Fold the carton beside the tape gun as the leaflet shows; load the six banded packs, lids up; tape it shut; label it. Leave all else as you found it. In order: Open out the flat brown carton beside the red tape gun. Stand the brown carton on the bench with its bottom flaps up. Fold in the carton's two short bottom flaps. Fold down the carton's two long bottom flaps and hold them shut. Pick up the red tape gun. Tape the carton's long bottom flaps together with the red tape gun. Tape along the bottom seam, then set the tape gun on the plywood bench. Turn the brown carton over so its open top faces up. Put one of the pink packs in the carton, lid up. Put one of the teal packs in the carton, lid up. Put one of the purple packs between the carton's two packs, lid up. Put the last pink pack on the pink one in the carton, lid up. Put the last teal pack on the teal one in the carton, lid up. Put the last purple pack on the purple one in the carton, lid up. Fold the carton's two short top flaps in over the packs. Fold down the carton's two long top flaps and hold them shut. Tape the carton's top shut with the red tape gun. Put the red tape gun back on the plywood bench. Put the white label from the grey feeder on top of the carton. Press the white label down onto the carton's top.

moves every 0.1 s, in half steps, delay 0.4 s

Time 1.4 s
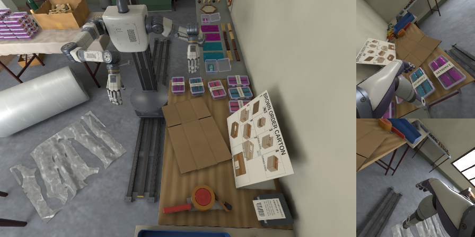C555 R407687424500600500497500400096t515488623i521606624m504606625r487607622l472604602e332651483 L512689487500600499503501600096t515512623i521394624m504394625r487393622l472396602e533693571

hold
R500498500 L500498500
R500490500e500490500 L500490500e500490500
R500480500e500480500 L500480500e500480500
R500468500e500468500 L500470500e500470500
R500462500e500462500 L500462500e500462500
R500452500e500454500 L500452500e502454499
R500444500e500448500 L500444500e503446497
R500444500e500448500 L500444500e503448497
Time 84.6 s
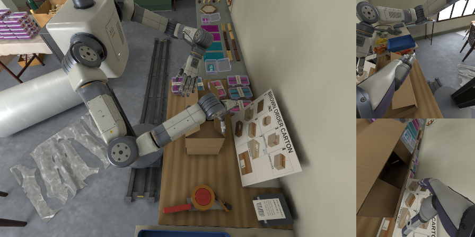C555 R546662356538590481538504592096t515477617i521614620m504614622r487614618l472610598e449630309 L495650411450587502503499600029t557397574i527357597m504349605r482355598l460377585e487633504

R477554411508564506500t500512504i500489500m500487501r500488500l500493503 L516508457516444470500t500501500
R472552412510564505500t500512502i500488500m500489500r500489500l500489503 L516514462512444465500
R466550414512564505500t500510501i500495500m500495500r500495500l500491502 L514520464507446462500t497499500
R461546418512564505500t500512500i500496500m500496500r500496500 L517526468502448460500t493497501
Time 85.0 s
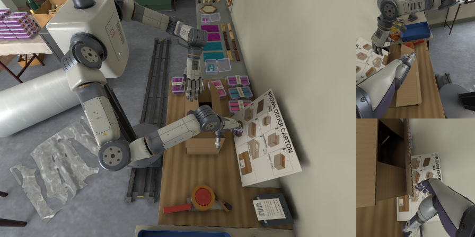C555 R545671338522592468573506568096t515483621i521597626m504598625r488598621l472598605e442631306 L499651404460591504472484595028t556396574i527357597m504349605r482355598l460377585e490629501

R456542421511564503500t500512500i500498500 L519530471497452457500t498499500
R453538426511562501500t500512500e464498490 L524532476490456453500t499500500e489524476
R452536431512564498500t500507501i500495500m500497500 L532536480483460449500e483534486
R451532435510564497500t500504500i500499500m499500500 L543546485476468447500t502501500
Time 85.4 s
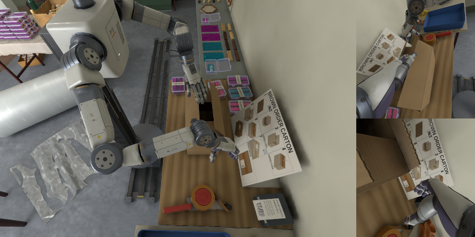C555 R538683319503595470596506528072t515498624i521585625m504584625r488585622l473585609e434633304 L504655396482598500433488573028t556396574i527357597m504349605r482355598l460377585e492627494

R449532440510564497500t500507500i500496500m500498500 L550562491474476449500
R445530443507564496500t500501500i500502500m500501500 L535568498481486466500
R444528446507564496500t500499500 L511566501
R442526446507564494500 L492564500e480526504
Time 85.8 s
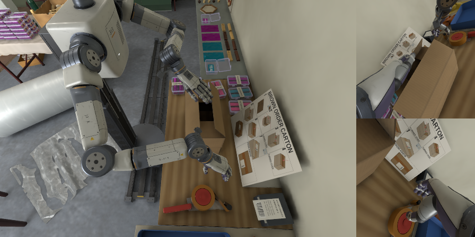C555 R529690305491597479599506486056t515510625i521581625m504581626r488583622l473585610e427633303 L510661391514599492415517551028t554396574i527357597m504349605r482355598l460377585e489633491

R440524447506564492500 L484562501m500498497
R439524449505564490500 L482564501
R439524451505564490500 L480566502t502501501m500498497
R438524454505564488500 L480564504t502501502
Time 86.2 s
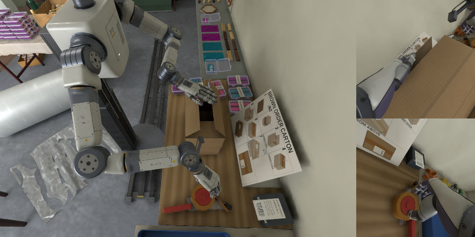C555 R518696294487599489584505447055t515512625i521582626m504582626r488583622l473585610e420635303 L516673390534592483417538540029t555396574i527356596m504348604r482355598l460377585e484641492

R435524457503564489500e467512508 L484558503m500498496e485518498
R433524458500564487500 L489554503t500501502
R435520459498560488500 L494550502t501502502i500502503m500499498
R457514473498540492500 L497538503m500499498r500500499
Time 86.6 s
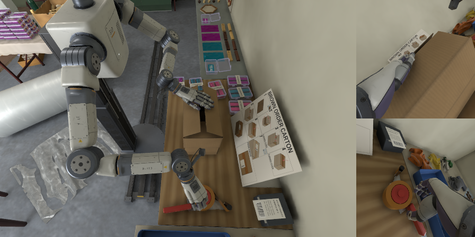C555 R508700286491600497560503420056t515511625i521582625m504582626r488583622l473585610e415636303 L513682390535592482417539540028t554395573i527356596m504348604r482355598l460377585e480645492

R482508489499518498500 Lt502502503i500503504m500500498r500501501
R501502498 Lt502502503m500500498r500502502l500501501
Lt501502503i500504504m500500498
Lt502503503m500499497r500503504
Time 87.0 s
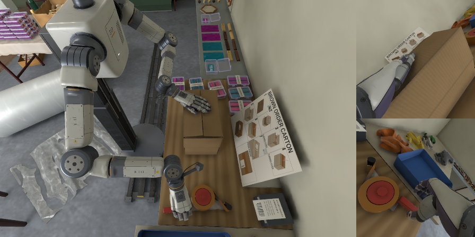C555 R494704277500600500518500402056t515511625i521582625m504582626r488583622l473585610e407640306 L511691390536591482418540540030t554395573i527355595m504345600r482354596l460377585e477649492

Lt503503503i500504504m500499496l500501502
Li500504505m500498495r500504504
R504500499 Lt502502503m500498494
Lt503503503i500505506m500502503r500504505l500501501
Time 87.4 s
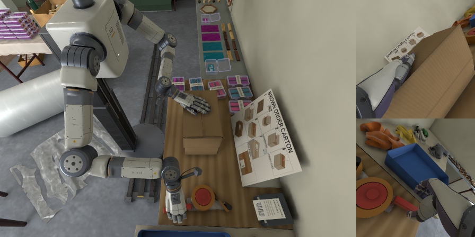C555 R493705277500600500514500401056t515511625i521582625m504582626r488583622l473585610e407640306 L511691390536591481418541540031t554395574i527355595m504344599r482353595l460377585e477649492

Lm500502504
hold
Lt504503502i500506506m500503504r500505505
R501502498 Li500506507m500501502r500505506
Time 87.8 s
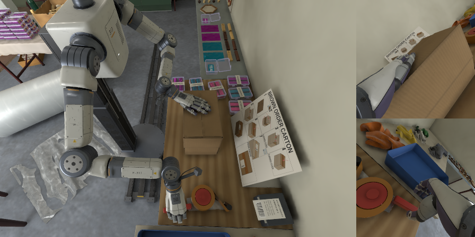C555 R493705277500600500514500401056t515511625i521582625m504582626r488583622l473585610e407640306 L511691390536591482418541540032t554396574i527355595m504342594r482354595l460377585e477649492

R502522499t500511500i500488500m500488500r500488500l500490500 Lm500502502r500505505
R501556504500502500500 Li499506507m500502503r500506506
R502580508t500511500i500488500m500487500r500488500l500490499 Lt503502502m500503504r500505506
R502578506t500511500i500491500m500492500r500489500l500491499 Lr500506506
